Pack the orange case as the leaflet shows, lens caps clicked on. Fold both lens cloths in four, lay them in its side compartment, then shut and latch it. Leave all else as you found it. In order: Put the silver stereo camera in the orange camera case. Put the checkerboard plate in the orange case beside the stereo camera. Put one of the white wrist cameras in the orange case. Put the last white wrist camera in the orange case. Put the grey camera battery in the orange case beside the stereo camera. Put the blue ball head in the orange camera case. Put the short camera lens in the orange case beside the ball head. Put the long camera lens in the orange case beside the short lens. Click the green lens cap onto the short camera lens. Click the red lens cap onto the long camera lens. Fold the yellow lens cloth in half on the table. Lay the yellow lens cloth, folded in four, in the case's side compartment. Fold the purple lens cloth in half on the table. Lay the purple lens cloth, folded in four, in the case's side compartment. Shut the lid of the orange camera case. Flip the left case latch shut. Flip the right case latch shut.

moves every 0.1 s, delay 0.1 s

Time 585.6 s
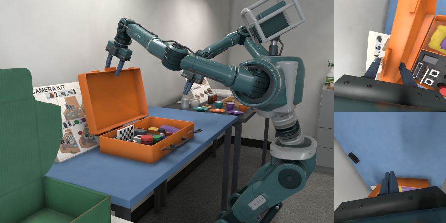C512 R526556646462592500583534457001e609476679 L439522588463591519580542458053e509502530

L497508502
L498504500500500500500
L503500498
L508498496
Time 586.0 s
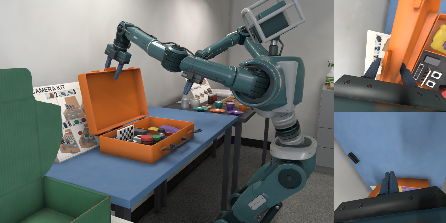C512 R526556646462593500583534457001e609476679 L437525588462591519580543459053e509504530

L511496494
L513496494
L514496493
R500500500 L514496493
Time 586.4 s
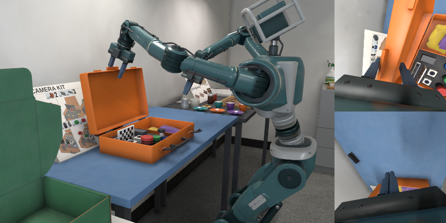C512 R526556646462593500583534457001e608476679 L442523586462590519580543459053e508504524

L514497493
L514498493
L512499493
L510499495
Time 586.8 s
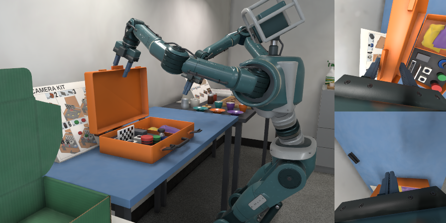C512 R526556646462592500583534457001e608476679 L449522583462590519580543459053e509505517

L505500497
hold
L500501500
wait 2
L504500497
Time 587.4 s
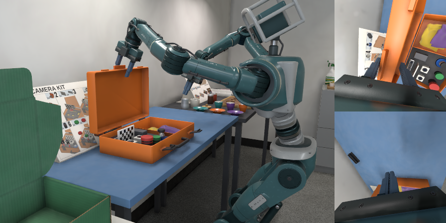C512 R526556646462592500583534457001e608476679 L451522582462590519580543459053e509505515

L508500495500500499500
L513500492e503498487
L517500490
L520500489
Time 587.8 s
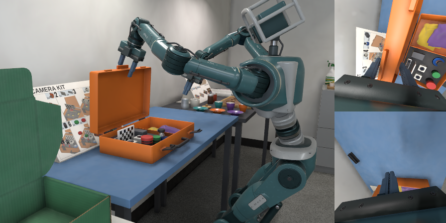C512 R526556646462593500583534457001e608476679 L455522579462591519580542459053e510505511

L522501488
L523502488
L523503488
L523507488
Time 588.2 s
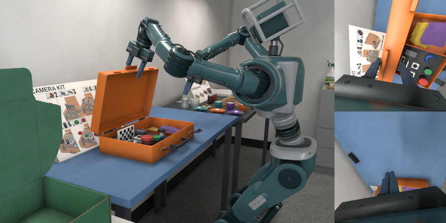C512 R526556646462592500583534457001e609476679 L465522574462591519581542459053e512506503

L524510487500500499503
L524512487
L523512488500500500503
L522514488501501499500
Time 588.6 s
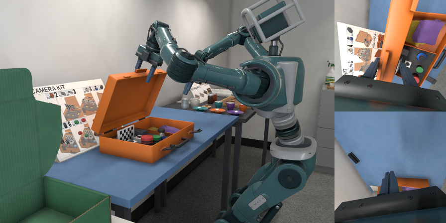C512 R526556646462592500583534457001e609476679 L475527568462591519581542459058e514509494

L520515488502502498505e510508478
L519516488503502498500e512507477
L519517489503501498504
L518519490502501498500
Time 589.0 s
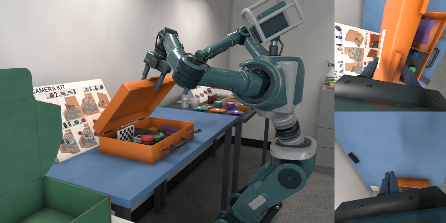C512 R526556646462592500583534457001e609476679 L484534563464590523581542459067e519513484

L516519490502502499504
L514519491503501499500
L512518492503501498504
L511517492502501498500
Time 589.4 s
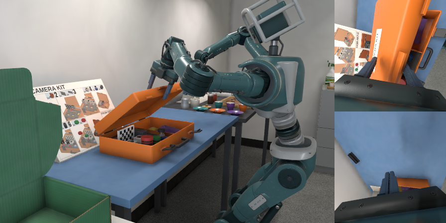C512 R526556646462592500583534457001e609476679 L492542559467590528581543459076e524518476

L510517492502501499504
L509516493502501499500
L507515495501501499500
L505514497501501499500
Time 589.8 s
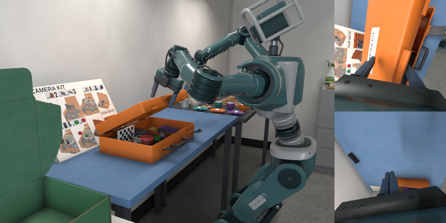C512 R526556646462592500583534457001e609476679 L496550556469590531581542459080e530521469

L504513497501501499500
L502509498501501499500
L500505499
L499502500
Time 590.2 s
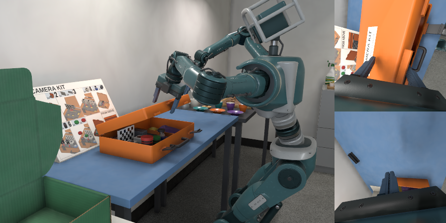C512 R526556646462592500583534457001e609476679 L498555555471590533581542458081e533523467

L499501500
hold
hold
hold
L497503500500499501505
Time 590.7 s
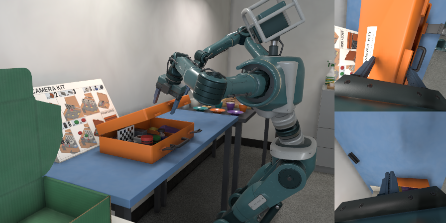C512 R526556646462592500583534457001e609476679 L498555555471590533581541458081e533523466

L496507500499499501510
L497510500499500500500
L499511500499500498507
L499511500498500498500
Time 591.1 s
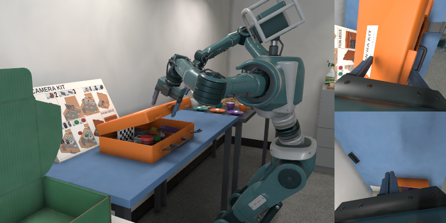C512 R526556646462592500583534457001e609476679 L498558555471590531581541458092e533523466

L500512500498500497505
L500512500498500496500
L501511500498500496504
L501509500498500498500
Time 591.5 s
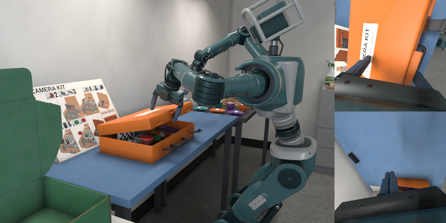C512 R526556646462592500583534457001e609476679 L498564554476593529583535457104e532524467

L501507499499500498500
L502505499
L503504498
L504503498
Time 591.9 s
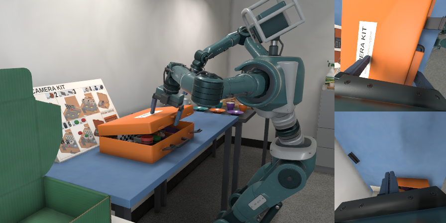C512 R526556646462592500583534457001e609476679 L499567554479594527584532456109e532525468

L505502498
L504502498
L504502498
L503503498
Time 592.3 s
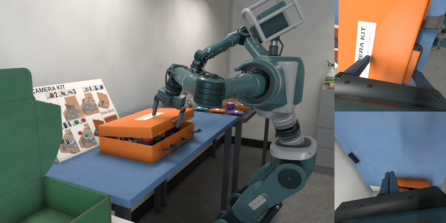C512 R526556646462592500583534457001e609476679 L501569553479594527584532456109e533525466

L502504499
L502505499
L501505499
L501505500
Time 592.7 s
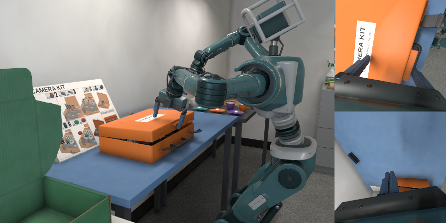C512 R526556646462592500583534457001e609476679 L502570552479594527584532456109e534525465

L500505500
L500504500
L500503500
L500503500
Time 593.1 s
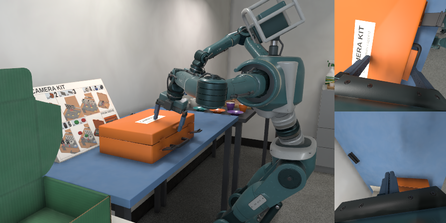C512 R526556646462592500583534457001e609476679 L502573552479594527584532456109e535526465

L501502499
L502501499
L502501499
L503500498
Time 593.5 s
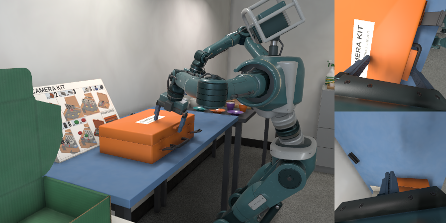C512 R526556646462592500583534457001e609476679 L502574552479594527584532456108e535526465

L504500498
hold
hold
hold
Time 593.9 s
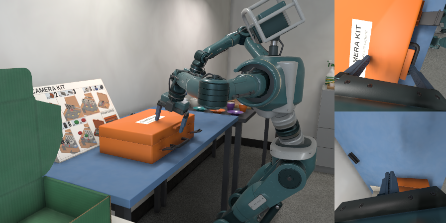C512 R526556646462592500583534457001e609476679 L504574552479594527584532456108e536526464

L501495499
L503490497500500500495
L503484496
L502478497
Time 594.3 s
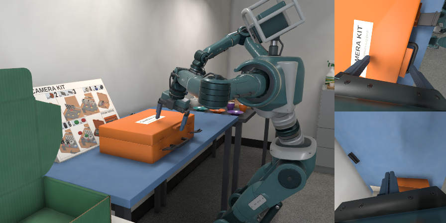C512 R526556646462592500583534457001e609476679 L505571551479594527584532456104e537525464

L498475498501500501495
L495475500503500502500
L492478501503500502495
L491482502502501502500
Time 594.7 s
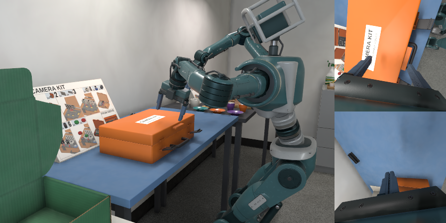C512 R526556646462592500583534457001e609476679 L503560550477593530584535457094e537524463

L493487502502501502495
L495492502
L497496501501500500495
hold
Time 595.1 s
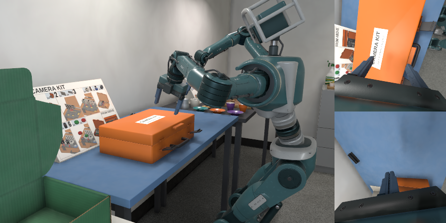C512 R526556646462592500583534457001e609476679 L501555551475591532582537457084e537524464

L500500500500500500495
hold
L500500500500500500495
B499502500
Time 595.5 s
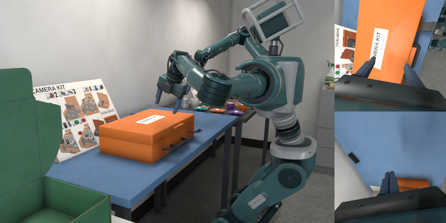C512 R526556646462592500583534457001e609476679 L500554551475591532582537457074e536524464

L500500500500500500495 B497505500
B494509501
L500501499500500500495 B491514501
B488519501
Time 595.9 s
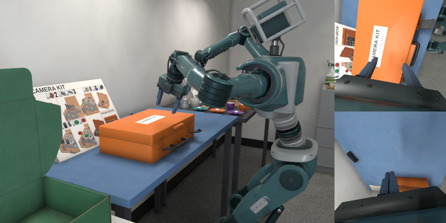C512 R527556643462592500583534457001e609476676 L501554547475591532583537457064e537524461

L500500499 B485523501
B483526501
B481529501
B480531502
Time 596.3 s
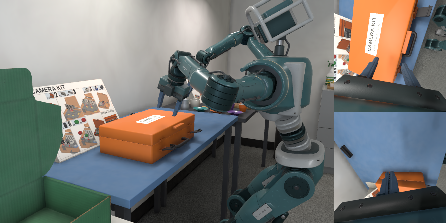C512 R527556630462592500584534457001e609476665 L502555534475591532583537458063e538524449

L500500500500500500497 B479533502
B478535502
B477536502
B476537502
